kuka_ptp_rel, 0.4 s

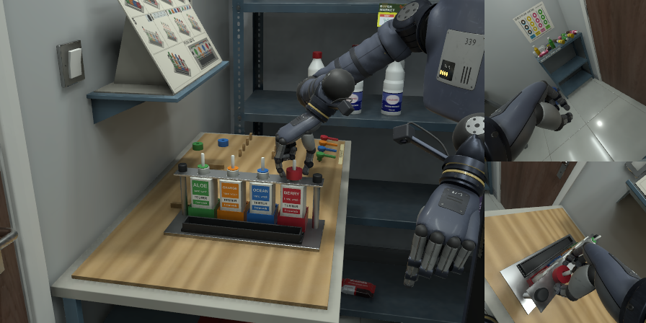R joints 45 34 -64 127 20 -102 75, 458 -108 161, 0 -1 -100, 99 -13 0, 26, tips 15 17 124, 17 72 125, 7 45 69, -10 42 62, -21 41 56. L joints 78 81 -94 124 31 -71 107, 499 410 202, 24 -5 -97, -69 -71 -14, 0, tips 15 -37 124, 17 -57 126, 6 -44 74, -10 -40 66, -21 -39 60. Torso joints 782. Base. Camera 915 931 610, -29 -89 -35, -95 31 -1

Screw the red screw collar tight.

R: GRIP(8.9)
R: SET_thumb({thumb_x -7.4, thumb_y 13.5, thumb_z 0.3})
R: SET_index({index_x 7.9, index_y -12.9, index_z -1.3})
L: GRIP(0.2)
